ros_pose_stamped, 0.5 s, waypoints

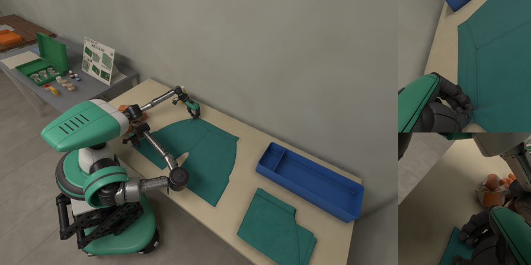R 303 105 824, 1 -3 -100, -29 96 -3, 22, tips 15 28 124, 21 66 125, 4 66 125, -12 66 121, -28 68 109. L 738 151 816, 3 -7 -100, -61 79 -7, 0, tips 15 -49 120, 23 -58 126, 5 -57 125, -12 -52 122, -27 -54 109. Base. Camera 228 -731 1761, 36 57 -74, 85 -52 1
right_pose: {position: {x: 0.3026, y: 0.1053, z: 0.8243}, orientation: {x: -0.144, y: 0.989, z: -0.013, w: 0.001}}
right_gripper: {position: 0.0224}
right_thumb: {thumb_x: 0.0147, thumb_y: 0.0284, thumb_z: 0.1239}
right_index: {index_x: 0.0213, index_y: 0.0657, index_z: 0.1251}
right_middle: {middle_x: 0.0041, middle_y: 0.0658, middle_z: 0.1249}
right_ring: {ring_x: -0.0123, ring_y: 0.0659, ring_z: 0.1214}
right_little: {little_x: -0.0275, little_y: 0.0676, little_z: 0.1092}
left_pose: {position: {x: 0.7384, y: 0.1509, z: 0.8160}, orientation: {x: -0.321, y: 0.946, z: -0.038, w: 0.003}}
left_gripper: {position: 0.0000}
left_thumb: {thumb_x: 0.0153, thumb_y: -0.0488, thumb_z: 0.1204}
left_index: {index_x: 0.0233, index_y: -0.0579, index_z: 0.1255}
left_middle: {middle_x: 0.0050, middle_y: -0.0572, middle_z: 0.1250}
left_ring: {ring_x: -0.0122, ring_y: -0.0515, ring_z: 0.1219}
left_little: {little_x: -0.0274, little_y: -0.0537, little_z: 0.1093}
base: {forward: 0.0000, left: 0.0000, turn_left: 0.000}

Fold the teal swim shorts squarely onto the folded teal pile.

right_pose: {position: {x: 0.3041, y: 0.1052, z: 0.8232}, orientation: {x: -0.144, y: 0.990, z: -0.009, w: -0.003}}
right_gripper: {position: 0.0463}
right_thumb: {thumb_x: 0.0147, thumb_y: 0.0159, thumb_z: 0.1239}
right_index: {index_x: 0.0213, index_y: 0.0775, index_z: 0.1251}
right_middle: {middle_x: 0.0041, middle_y: 0.0774, middle_z: 0.1249}
right_ring: {ring_x: -0.0123, ring_y: 0.0777, ring_z: 0.1214}
right_little: {little_x: -0.0276, little_y: 0.0794, little_z: 0.1093}
left_pose: {position: {x: 0.7385, y: 0.1510, z: 0.8115}, orientation: {x: -0.323, y: 0.946, z: -0.035, w: -0.002}}
left_thumb: {thumb_x: 0.0205, thumb_y: -0.0795, thumb_z: 0.1001}
left_index: {index_x: 0.0190, index_y: -0.0329, index_z: 0.1133}
left_middle: {middle_x: 0.0048, middle_y: -0.0455, middle_z: 0.1194}
left_ring: {ring_x: -0.0121, ring_y: -0.0513, ring_z: 0.1218}
left_little: {little_x: -0.0270, little_y: -0.0544, little_z: 0.1093}
base: {forward: 0.0001, left: 0.0000, turn_left: 0.000}
